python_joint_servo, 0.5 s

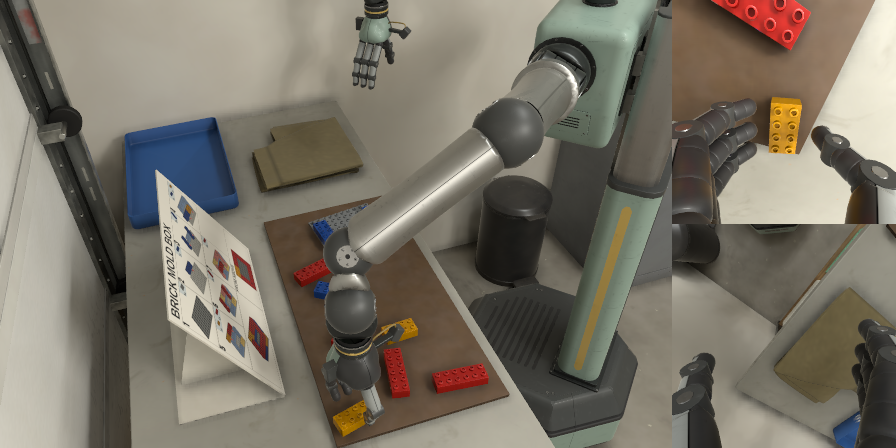R joints 127 -1 -120 78 -69 42 77, 559 23 233, 0 0 -100, 0 100 0, 126, tips 0 -75 145, 23 74 147, 0 74 147, -23 74 147. L joints 23 111 -70 67 -54 34 34, 164 823 56, -1 -1 -100, -89 46 1, 50, tips 0 35 145, 23 -33 147, 0 -33 147, -23 -33 147. Torso joints 671. Base. Camera -160 1326 938, 43 -64 -64, -85 -52 -6
right.servo_j([2.209, -0.018, -2.088, 1.356, -1.198, 0.732, 1.345])
right.gripper.move(0.126)
right.move_thumb(0.000, -0.075, 0.145)
right.move_index(0.023, 0.074, 0.147)
right.move_middle(0.000, 0.074, 0.147)
right.move_ring(-0.023, 0.074, 0.147)
left.servo_j([0.405, 1.929, -1.224, 1.165, -0.943, 0.596, 0.601])
left.gripper.move(0.050)
left.move_thumb(0.000, 0.035, 0.145)
left.move_index(0.023, -0.033, 0.147)
left.move_middle(0.000, -0.033, 0.147)
left.move_ring(-0.023, -0.033, 0.147)
torso.move(0.671)
base.move(0.000, 0.000, 0.000)

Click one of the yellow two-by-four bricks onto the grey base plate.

left.servo_j([0.418, 1.893, -1.262, 1.148, -0.906, 0.584, 0.612])
left.gripper.move(0.038)
left.move_thumb(0.000, 0.028, 0.145)
left.move_index(0.023, -0.026, 0.147)
left.move_middle(0.000, -0.027, 0.147)
left.move_ring(-0.023, -0.026, 0.147)
